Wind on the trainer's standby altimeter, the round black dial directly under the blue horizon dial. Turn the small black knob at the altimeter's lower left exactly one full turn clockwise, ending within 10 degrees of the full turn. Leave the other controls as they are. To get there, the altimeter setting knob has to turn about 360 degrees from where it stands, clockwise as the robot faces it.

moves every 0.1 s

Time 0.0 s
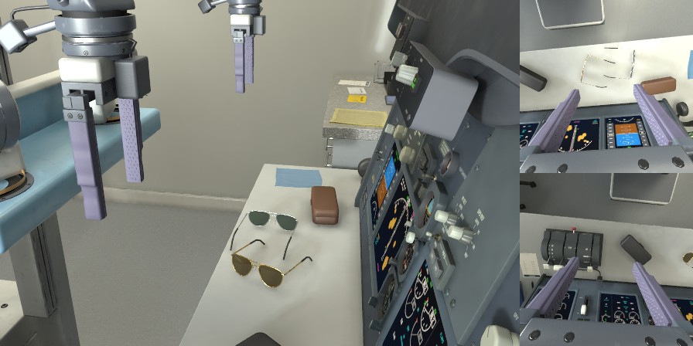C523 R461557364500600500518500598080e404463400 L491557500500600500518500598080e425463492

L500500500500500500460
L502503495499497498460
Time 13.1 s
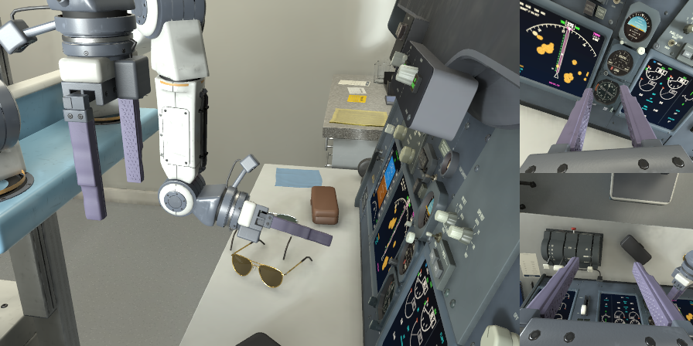C523 R461557364500600500518500598080e404463400 L527602419595526483496455411040e465512432

L500501500
hold
hold
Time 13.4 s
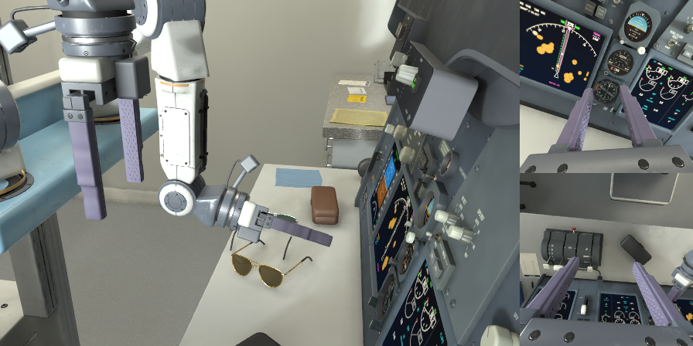C523 R461557364500600500518500598080e404463400 L527602419595526483496455411040e465512432

hold
hold
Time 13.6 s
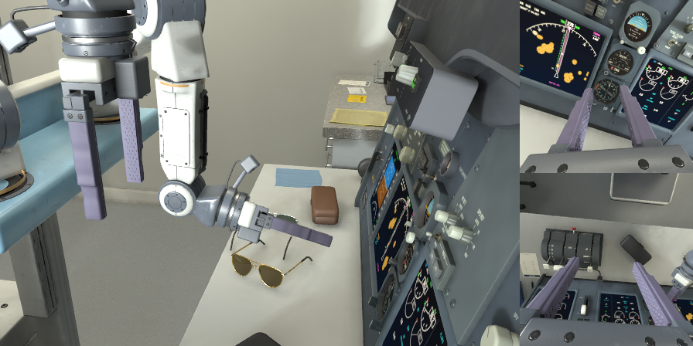C523 R461557364500600500518500598080e404463400 L527602419595526483496455411040e465512432

hold
hold
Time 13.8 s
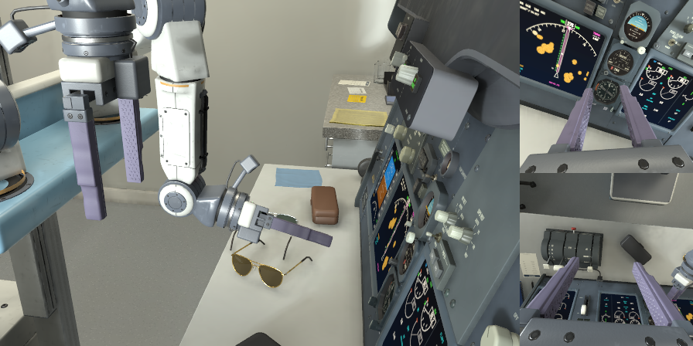C523 R461557364500600500518500598080e404463400 L527602419595526483496455411040e465512432

hold
hold
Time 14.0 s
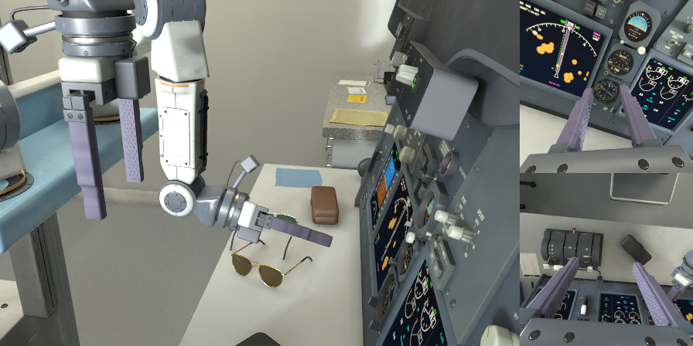C523 R461557364500600500518500598080e404463400 L527602419595526483496455411040e465512432

hold
hold
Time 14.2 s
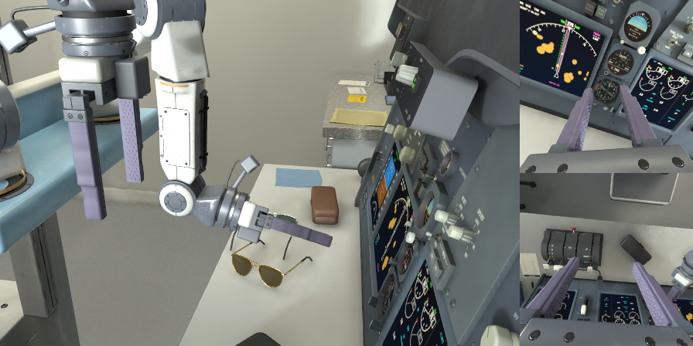C523 R461557364500600500518500598080e404463400 L527602419595526483496455411040e465512432

done
